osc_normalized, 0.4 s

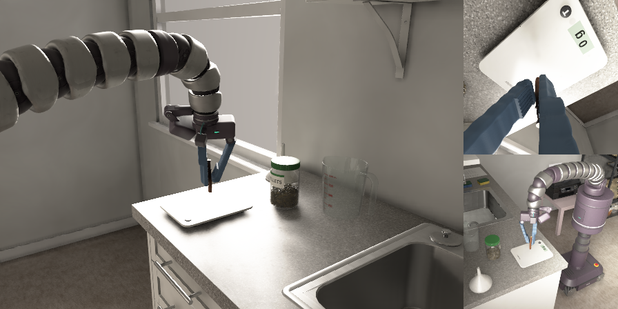R 742 268 95, 13 22 -97, -88 48 -1, 9. Camera 237 -602 477, 53 79 -30, 83 -56 -1

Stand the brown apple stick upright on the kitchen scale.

[0.010, -0.004, -0.145, 0.019, 0.005, 0.000, 0.88]
